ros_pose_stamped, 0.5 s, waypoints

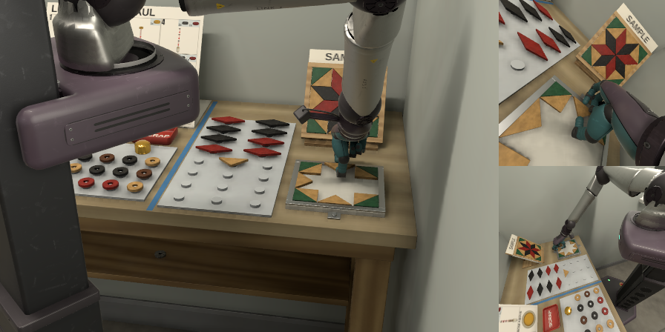R 564 8 7, 4 4 -100, 69 72 5, 16, tips 17 24 106, 17 67 108, 6 43 69, -10 41 62, -21 39 56. Base. Camera -315 -735 608, 57 68 -46, 76 -65 0
pose: {position: {x: 0.5644, y: 0.0079, z: 0.0068}, orientation: {x: 0.371, y: 0.928, z: 0.023, w: 0.011}}
gripper: {position: 0.0164}
thumb: {thumb_x: 0.0170, thumb_y: 0.0240, thumb_z: 0.1064}
index: {index_x: 0.0172, index_y: 0.0674, index_z: 0.1077}
middle: {middle_x: 0.0063, middle_y: 0.0434, middle_z: 0.0694}
ring: {ring_x: -0.0100, ring_y: 0.0410, ring_z: 0.0620}
little: {little_x: -0.0210, little_y: 0.0394, little_z: 0.0564}
base: {forward: 0.0000, left: 0.0000, turn_left: 0.000}

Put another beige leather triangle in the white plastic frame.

pose: {position: {x: 0.5643, y: 0.0086, z: 0.0041}, orientation: {x: 0.371, y: 0.928, z: 0.025, w: 0.012}}
gripper: {position: 0.0215}
thumb: {thumb_x: 0.0170, thumb_y: 0.0200, thumb_z: 0.1073}
index: {index_x: 0.0171, index_y: 0.0705, index_z: 0.1078}
middle: {middle_x: 0.0063, middle_y: 0.0433, middle_z: 0.0698}
ring: {ring_x: -0.0102, ring_y: 0.0412, ring_z: 0.0617}
little: {little_x: -0.0214, little_y: 0.0393, little_z: 0.0572}
base: {forward: -0.0001, left: 0.0000, turn_left: 0.000}
